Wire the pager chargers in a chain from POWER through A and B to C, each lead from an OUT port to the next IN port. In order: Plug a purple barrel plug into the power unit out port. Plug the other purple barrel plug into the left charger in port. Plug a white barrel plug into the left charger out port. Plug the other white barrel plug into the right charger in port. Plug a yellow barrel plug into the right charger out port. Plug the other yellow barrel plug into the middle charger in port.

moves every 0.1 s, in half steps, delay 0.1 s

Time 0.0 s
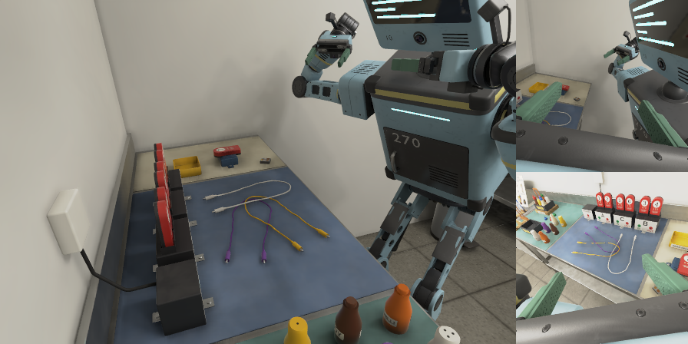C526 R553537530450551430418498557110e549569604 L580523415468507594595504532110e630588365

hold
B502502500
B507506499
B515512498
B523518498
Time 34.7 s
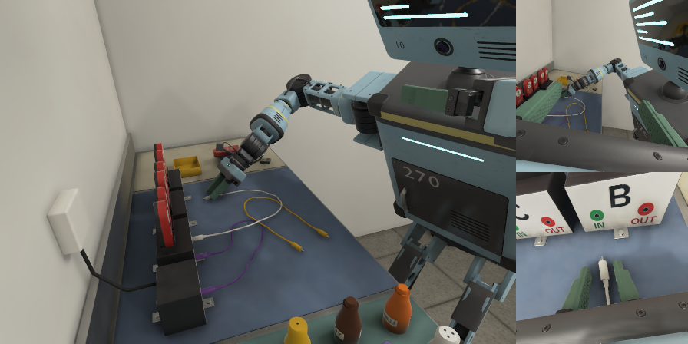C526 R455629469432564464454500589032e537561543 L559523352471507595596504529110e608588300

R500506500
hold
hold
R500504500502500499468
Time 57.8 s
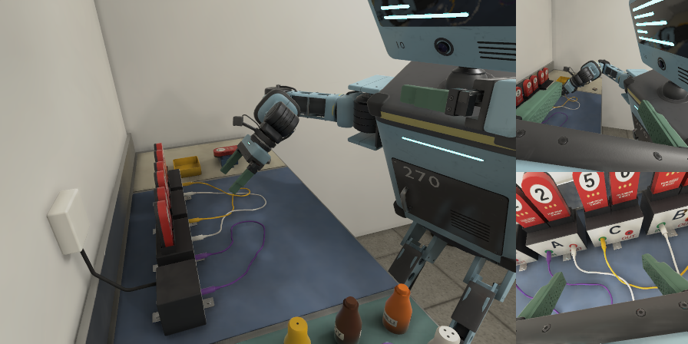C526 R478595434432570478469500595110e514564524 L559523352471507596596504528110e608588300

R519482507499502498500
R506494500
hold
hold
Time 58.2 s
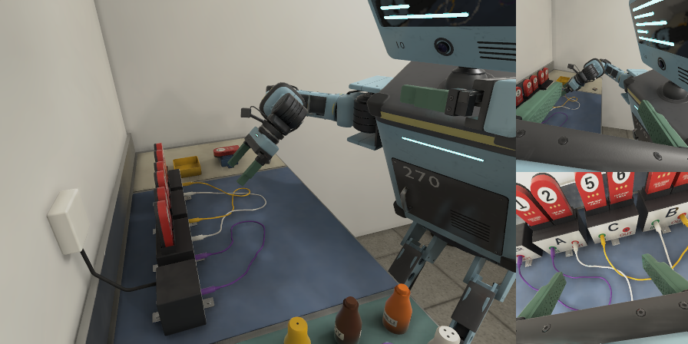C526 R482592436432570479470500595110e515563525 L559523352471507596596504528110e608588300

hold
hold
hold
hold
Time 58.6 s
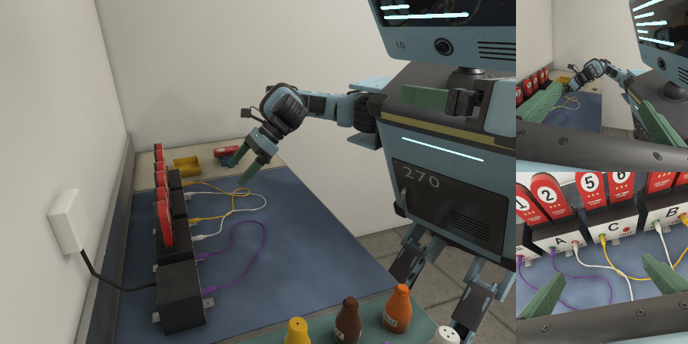C526 R482592436432570479470500595110e515563524 L559523352471507596596504528110e608588300

hold
hold
hold
hold
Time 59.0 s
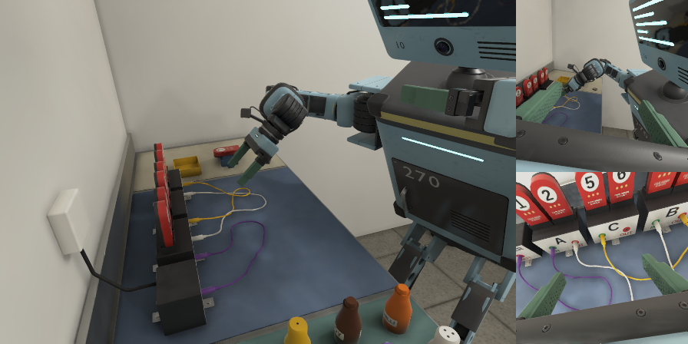C526 R482592436432570479470500595110e515563524 L559523352471507596596504528110e608588300

done
